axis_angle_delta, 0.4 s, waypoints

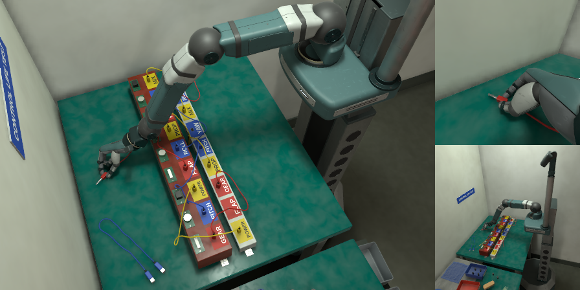R 775 -53 14, 49 46 -74, 64 -77 -5, 1, tips 15 36 124, 16 60 126, 6 44 71. Base. Camera 689 729 1226, -21 -51 -83, -92 38 0

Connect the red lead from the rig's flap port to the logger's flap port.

position: 0.0 0.0 1.5; rotation: 0.44 0.83 0.34 0.2; gripper: 0.0; thumb: 0.2 0.4 -0.1; index: 0.1 -0.7 -0.2; middle: 0.0 0.0 -0.4
base: 0.0 0.0 0.0
